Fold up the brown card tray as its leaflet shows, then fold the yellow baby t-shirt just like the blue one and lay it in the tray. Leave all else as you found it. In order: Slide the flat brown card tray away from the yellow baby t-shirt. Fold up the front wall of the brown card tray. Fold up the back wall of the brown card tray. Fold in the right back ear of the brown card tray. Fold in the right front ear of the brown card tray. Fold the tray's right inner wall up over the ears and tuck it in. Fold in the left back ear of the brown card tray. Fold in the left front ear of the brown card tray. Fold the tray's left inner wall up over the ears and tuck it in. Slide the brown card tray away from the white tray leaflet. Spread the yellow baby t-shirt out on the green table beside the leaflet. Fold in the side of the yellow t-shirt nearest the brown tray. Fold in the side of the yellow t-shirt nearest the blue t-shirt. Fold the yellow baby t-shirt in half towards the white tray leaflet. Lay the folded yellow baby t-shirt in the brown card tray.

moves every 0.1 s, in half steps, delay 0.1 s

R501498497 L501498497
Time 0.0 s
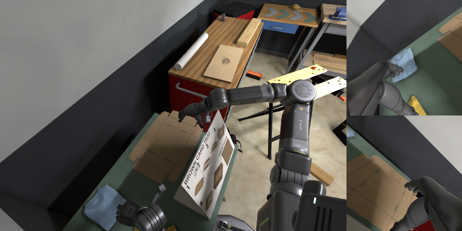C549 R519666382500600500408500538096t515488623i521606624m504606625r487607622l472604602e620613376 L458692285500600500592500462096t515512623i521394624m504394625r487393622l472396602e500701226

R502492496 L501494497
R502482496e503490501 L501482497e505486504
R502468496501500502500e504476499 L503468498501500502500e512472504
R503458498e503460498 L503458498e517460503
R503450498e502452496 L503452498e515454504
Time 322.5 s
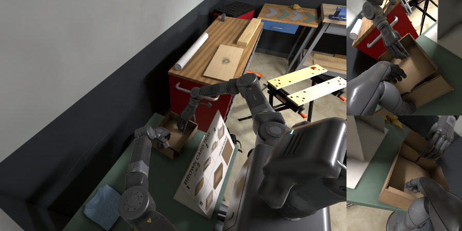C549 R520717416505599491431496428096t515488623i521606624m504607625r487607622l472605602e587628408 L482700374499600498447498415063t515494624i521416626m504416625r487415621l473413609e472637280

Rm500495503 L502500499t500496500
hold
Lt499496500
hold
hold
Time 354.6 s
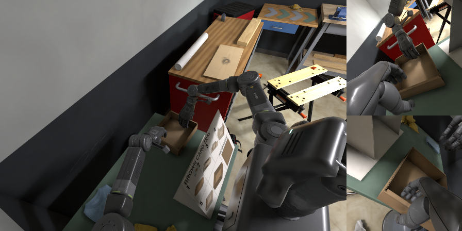C549 R519712417505600504447506415037t515520625i521571626m504573625r488573622l473573609e587625408 L480682365506599514466515407055t515488624i521418625m504419625r488418622l473415609e457631258

Rt500505500m500495500r500495500 L497472479
Rt500503499m500499499 L501490492500498500500
Rt500508498i500496499m500498499
Rt500505500i500497500m500496500r500497500l500497500 L502498499
Rt500503500i500498500m500499501r500497500
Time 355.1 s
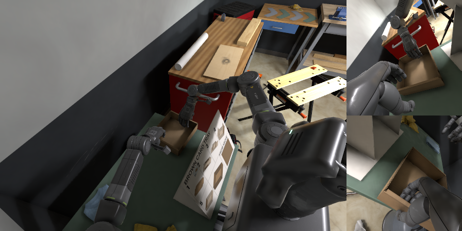C549 R519711417505600504447506415024t515527624i521565625m504568625r488567622l473570609e587625408 L479677362505599515470516406057t515489624i521418625m504417625r488417622l473415609e455629255

Rt500505499i500496499m500499500
Rt501512497i500492498m500497499r500494500l499494500
Rt501509498i500494499r500496500l499496500
Rt501508498i500495499r500496500l500495500
Rt500506498i500496499m500498500r500498500
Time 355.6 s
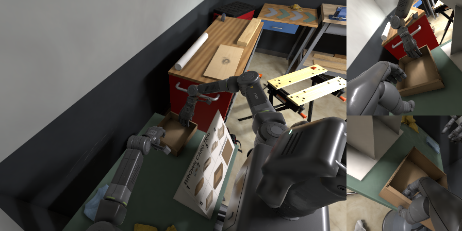C549 R519711417505600504447506415010t516536623i521559624m504564624r488561622l472563609e587625408 L479677362505599515470516406057t515489624i521418625m504417625r488417622l473415609e455629255

hold
Rt500507498i499495498m500498499r500498500l500498500
Ri499494498m500498499r500498500l500498500
Rr500498500
hold
Ri500494498m500499500r500497499l500499500
Rt501507498
hold
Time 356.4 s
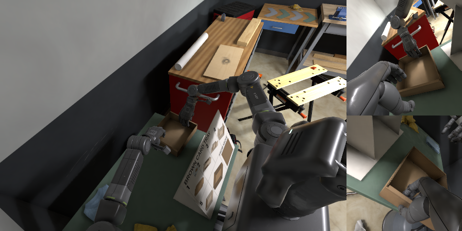C549 R519712417505600504447506415007t515537622i521558624m505560623r487558622l473559609e587625408 L479677362505599515470516406057t515489624i521418625m504417625r488417622l473415609e455629255

hold
R495496507500498500500
R490496516500496500500i500494499
R489498521500496500500
R489498521500496500500i500493498m500499500l500499500
R490498522501496502500t501508498
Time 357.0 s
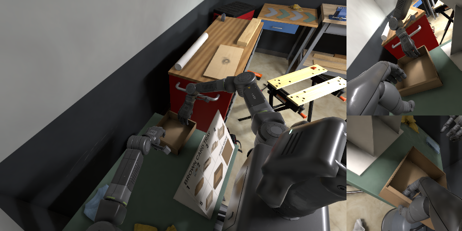C549 R517711421505600503450506414007t516537623i521558625m505560623r487558622l473558609e582627408 L479677362505599515470516406057t515489624i521418625m504417625r488417622l473415609e455629255

R490498522501496502500e469504501
R489498521500496500500t501509497m500499500e465502499
R487498522500496500500i499493498l500499500
R489498521500496500500
R489498521503496500500m500499500
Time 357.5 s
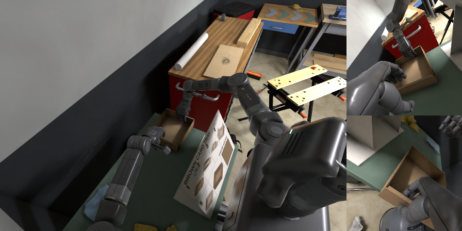C549 R514711427504600503453505412006t516537623i521557625m505559624r487558622l473557609e574628408 L479677362505599515470516406057t515489624i521418625m504417625r488417622l473415609e455629255

R490498522503496500500
R490498519500496500500
R494498511
hold
hold
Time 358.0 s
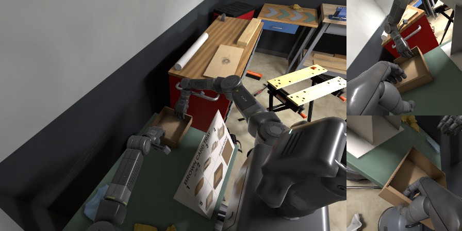C549 R512711432504600504455505411006t516537623i521557625m505559624r487558622l473557609e569630407 L479677362505599515470516406057t515489624i521418625m504417625r488417622l473415609e455629255

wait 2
Rt500507498i500494498
R503498497t500502499i500498499r500499500
R503498497501500502500t500499500i500501500m500501500r500501500l500501500
Rt500499500i500502500m500502500r500502500l500502500
Ri500501500m500501500r500501500l500501500
Rm500501500r500501500l500501500
Rt500498500i500502500m500503500r500503500l500503500
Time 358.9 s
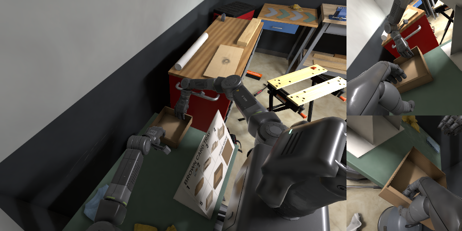C549 R512712432504600504455505411009t515535623i521559625m505560624r487559622l473558609e569630407 L479677362505599515470516406057t515489624i521418625m504417625r488417622l473415609e455629255

R502496496t500490501i500511500m500509501r500510500l500508500
R502494496t500494501i500507500m500503501r500506500l500508500
R502476496t500491501i500508500m500507501r500509500l500509500
R500460497t500497500i500502500m500502500r500503500
R500450497t500492500i500506500m500508500r500508500l499510500
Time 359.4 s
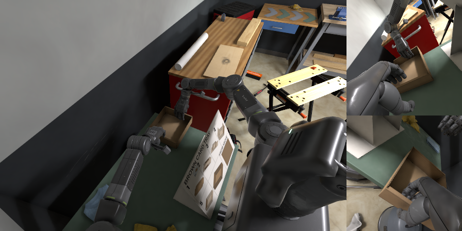C549 R512709432504600504455505411026t515527624i521568625m504567625r487569622l473568609e571628408 L479677362505599515470516406057t515489624i521418625m504417625r488417622l473415609e455629255

R502450496t500497500i500501500m500502500r500501500l499503500
R503448497t500493500i500506500m500507500r500506499l500507500
R502448496t500497500i500502500m500502500r500502499l500502500
R504438486498506501500t500493500i500507500m500507500r500507500l500507500e531470502
R504426475497514503500t500497500i500502500m500502500r500502500l500502500e545462503
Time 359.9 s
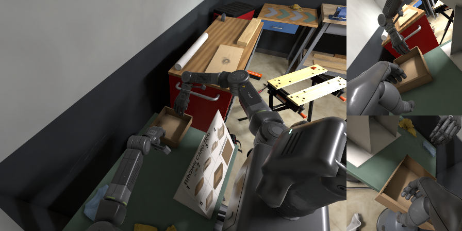C549 R512696431504600504455505411039t515520624i521574625m504574625r487575621l473577609e577622409 L479677362505599515470516406057t515489624i521418625m504417625r488417622l473415609e455629255

R508418469497516503500t500495500i500505500m500505500r500504500l500505500e554468501
R508418469497516503500i500502500m500502500l500502500
R506420471497516505500t500497500i500503500m500503500r500503500l500503500
R506426471497514505500
R504452480497508503500
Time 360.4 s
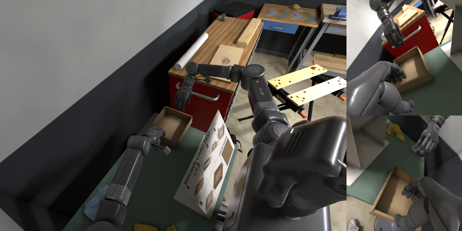C549 R514675424500600501442501418050t515514624i521579625m504579625r487580621l472582609e592615408 L479677362505599515470516406057t515489624i521418625m504417625r488417622l473415609e455628255

hold
hold
hold
R503496497 L500496497
R502486496e502506499 L502486496e506520500
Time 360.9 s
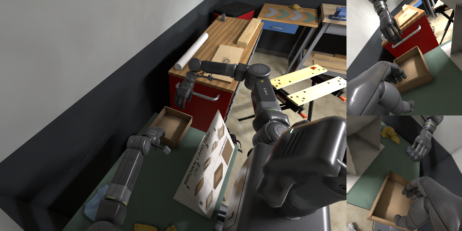C549 R514672423500600500441500420051t515514624i521580625m504580625r487580621l472582609e592615408 L479677362505599515470516406057t515489624i521418625m504417625r488417622l473415609e455628255

R502470496e502506499 L502470496e513532499
R500456497e502500499 L502456496e518524503
R502446499e499496498 L502446499e521512506
R500448497e496492498 L502450499e521504508
R500456497e496488498 L500458497e519498507
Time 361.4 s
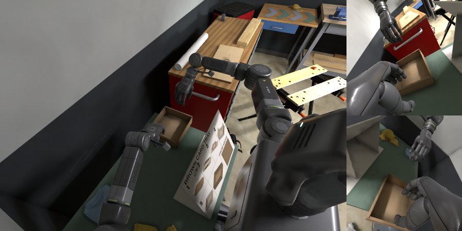C549 R514662423500600500441500420051t515514624i521580625m504580625r487580621l473582609e593615407 L480667362505599515470516406057t515489624i521417625m504417625r488417622l473415609e459633256

R500460497e495490497 L500462497e519496507
R500464497e495492497 L500466497e521498508
R500478497e493504495 L500480497e521508508
R500492497e495512497 Le515512505
hold
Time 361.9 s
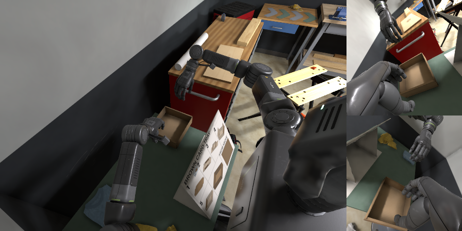C549 R514654423500600500441500420051t515514624i521580625m504580625r487580621l473582609e591614407 L479660362506599515470516406057t515489624i521417625m504417625r488417622l473415609e464634257

hold
hold
hold
hold
L498498491500496500500e504510499
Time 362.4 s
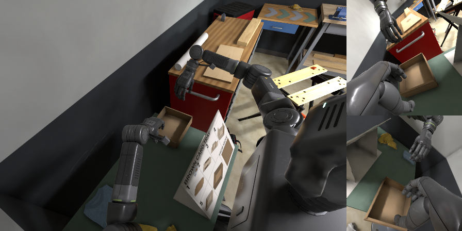C549 R514654423500600500441500420051t515514624i521580625m504580625r487580621l473582609e591615407 L479660362505599515470516406057t515489624i521417625m504417625r488417622l473415609e464634257

L493498483500490500500e511528491
L482500471502484499500e517544483
L469502458500476497500e523556475
L454504445499464498500e529564466
L437508428496452498500e537572460
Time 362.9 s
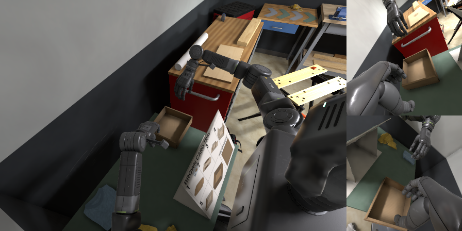C549 R514654423500600500441500420051t515514624i521580625m504580625r487580621l473582609e591615407 L472661354504599516489516402057t515489624i521417625m504417625r488417622l473415609e469647250

L419514409495442497500e545576455
L405522386493432495500e553576448
L399528365492424497500e557570444
L405534347489420496500e560562444
L418536338488420495500e559552446
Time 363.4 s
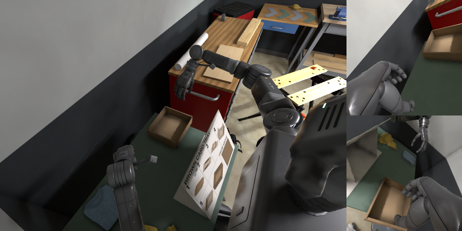C549 R514654423500600500441500420051t515514624i521580625m504580625r487580621l473582609e591615407 L448668322499599510550509414057t515489624i521417625m504417625r488417622l473415609e483666236

L436532340488426495500e554542452
L454526354486436496500e547532459
L471520379487448498500e536522468
L484512418492464499500e524512479
L494506457496482498500
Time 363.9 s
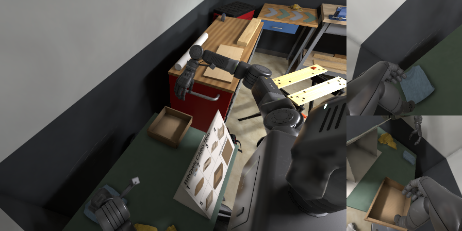C549 R514654422500600500441500420051t515514624i521580625m504580625r487580621l473582609e591615407 L437674287500600501587501452057t515489624i521417625m504417625r488417622l473415609e495674225

hold
hold
hold
hold
hold
R496496493500504500500
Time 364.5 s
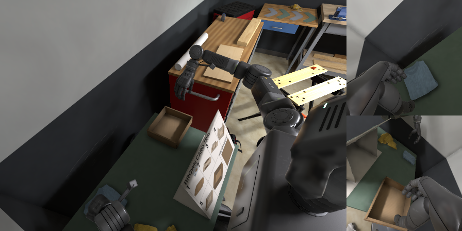C549 R514654423500600500441500420051t515514624i521580625m504580625r487580621l473582609e591615407 L437675286500600500589500454057t515489624i521417625m504417625r488417622l473415609e495674225

R485496486497510500500
R474494480492518499500
R464492471489526499500
R453490462483532499500
R445486453479538500500e493502501
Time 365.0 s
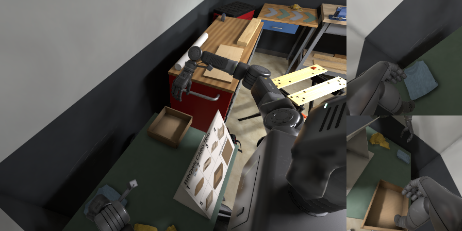C549 R507653418500600494429495430051t515514624i521580625m504580625r487580621l473582609e590616406 L437675286500600500589500453057t515489624i521417625m504417625r488417622l473415609e495674225

R440482447473542500500e497500500 L500498497
R436476442466544501500e493500501
R432472435459548499500
R431468430452548497500
R434462431448546495500
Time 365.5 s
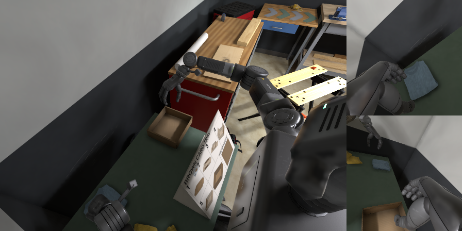C549 R490648402493593465407481468051t515514624i521580625m504580625r487580621l473582609e587617406 L437675286500600500589500453057t515489624i521417625m504417625r488417622l473415609e495674225

R438458432445544495500e492504499
R442454434442542495500e494502500
R447452437441540493500e494502500
R455454443441534493500e494504500
R463456452445528495500
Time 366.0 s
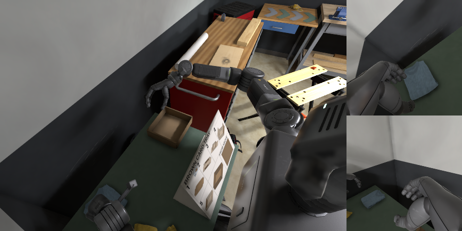C549 R473636384477565428403482515051t515514624i521580625m504580625r487580621l473583609e585618406 L437675286500600500589500453057t515489624i521417625m504417625r488417622l473415609e495674225

R470460460449524494500
R477466467458518495500
R482472473466514495500
R488480481475510496500
R494486487486506499500
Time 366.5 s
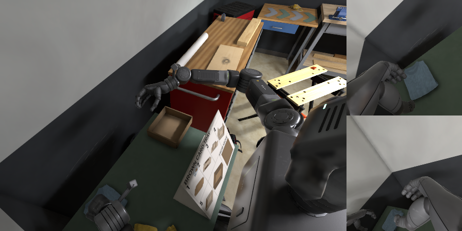C549 R466626375465534413407498537051t515514624i521580625m504580625r487580621l473583609e583619406 L437675286500600500588500453057t515489624i521417625m504417625r488417622l473415609e495674225

R499494493494502500500
hold
hold
hold
B493498500
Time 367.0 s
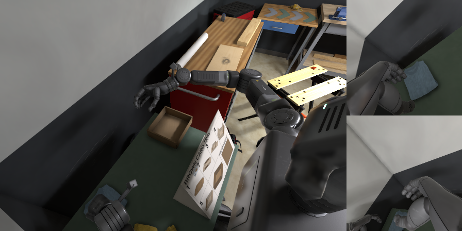C549 R465625374463531412408500539051t515514624i521580625m504580625r487580621l473583609e583619406 L437675286500600500588500453057t515489624i521417625m504417625r488417622l473415609e495674225

B479493500
B465488500
L516490497500500503500 B454485500
B448484500
B449484500
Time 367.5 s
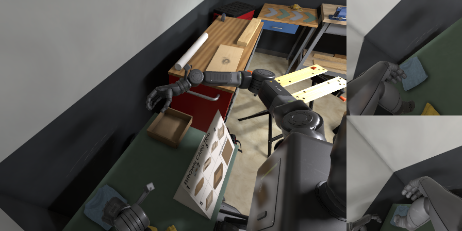C549 R487625370463531412408500538051t515514624i521580625m504580625r487580621l473583609e605619403 L458674283500600500588500453057t515489624i521417625m504417625r488417622l473415609e515674221

B454485500
B465489500
B480494500
R486502499
hold
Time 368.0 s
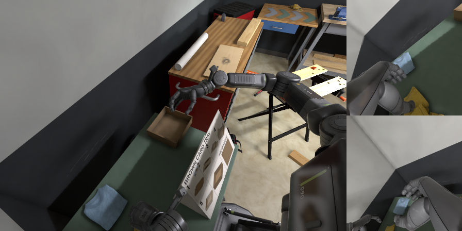C549 R503625368463531412408500539051t515514624i521580625m504580625r487580621l473583609e619619401 L475674280500600500588500453057t515489624i521417625m504417625r488417622l473415609e531674219

hold
hold
hold
hold
hold
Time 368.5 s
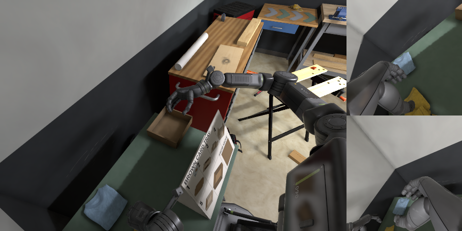C549 R502625368463531412408500539051t515514624i521580625m504580625r487580621l473583609e620619401 L473674281500600500588500453057t515489624i521417625m504417625r488417622l473415609e531674219

L497500497
hold
hold
hold
L503500497500502500500
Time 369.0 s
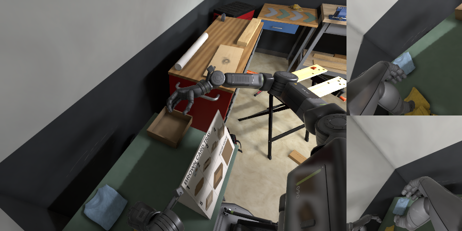C549 R501625368463531412408500539051t515514624i521580625m504580625r487580621l473583609e620619401 L473675280500600500589500453057t515489624i521417625m504417625r488417622l473415609e531674219

L499506496496508498500
L496516493493516495500e498500501
L494524490492524494500e501502504
L492534488489534491500e503502503
L491538487489542491500e500498500
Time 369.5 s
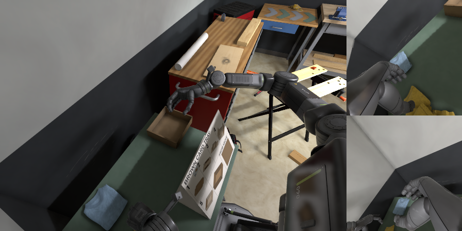C549 R502625368463531412408500539051t515514624i521580625m504580625r487580621l473583609e620619401 L472680279504600493579492439057t515489624i521417625m504417625r488417622l473415609e531674219

L490542485491548492500e500498500
L490546482493554492500e499500498
L490546482499556493500e499500498
L490542485506554495500e499500498
L491538487509550498500e500500500
